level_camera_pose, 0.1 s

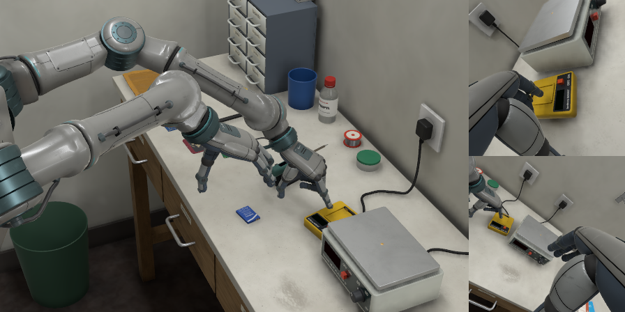R -1 829 1080, 0 100 0, 95 0 31, 93, tips 15 -10 122, 21 103 119, 4 105 123, -13 105 119, -28 101 98. L 157 1095 1354, 2 100 -2, -91 2 41, 65, tips 15 10 122, 16 -104 118, 6 -36 87, -9 -31 78, -18 -32 70. Camera 1148, 0 58 81, 100 0 0
R500707520500600500595500531093t500500500i500500500m500500500r500500500l500500500 L539774589502600498409502541065t500500500i500500500m500500500r500500500l500500500

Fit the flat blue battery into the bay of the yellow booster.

L542775588502600499410503544065r500500499l501500500
